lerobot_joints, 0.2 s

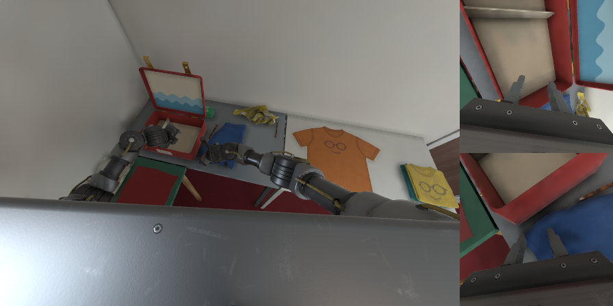R joints 41 -8 -79 53 -24 -31 51, 509 172 39, 33 48 -81, 83 -56 1, 44. L joints 16 32 -20 98 -43 -59 126, 571 316 134, 58 -1 -81, 67 -56 48, 47. Torso joints 886. Base. Head 3 61. Camera 116 3 804, 48 3 -88, 5 -100 0
{"right_j1.pos": 40.7, "right_j2.pos": -7.9, "right_j3.pos": -79.1, "right_j4.pos": 52.6, "right_j5.pos": -23.5, "right_j6.pos": -31.5, "right_j7.pos": 51.0, "right_grip.pos": 40, "left_j1.pos": 15.6, "left_j2.pos": 31.7, "left_j3.pos": -20.0, "left_j4.pos": 98.0, "left_j5.pos": -43.1, "left_j6.pos": -58.8, "left_j7.pos": 126.0, "left_grip.pos": 42, "t1.pos": 885.9, "forward.pos": 0.0, "left.pos": 0.0, "turn_left.pos": 0.0, "pan.pos": 3.1, "tilt.pos": 61.1}

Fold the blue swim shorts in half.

{"right_j1.pos": 40.7, "right_j2.pos": -8.1, "right_j3.pos": -79.1, "right_j4.pos": 51.7, "right_j5.pos": -23.3, "right_j6.pos": -30.9, "right_j7.pos": 50.7, "right_grip.pos": 40, "left_j1.pos": 15.6, "left_j2.pos": 31.7, "left_j3.pos": -20.0, "left_j4.pos": 98.0, "left_j5.pos": -43.1, "left_j6.pos": -58.9, "left_j7.pos": 126.0, "left_grip.pos": 42, "t1.pos": 885.9, "forward.pos": 0.2, "left.pos": 0.0, "turn_left.pos": 0.0, "pan.pos": 3.1, "tilt.pos": 61.1}
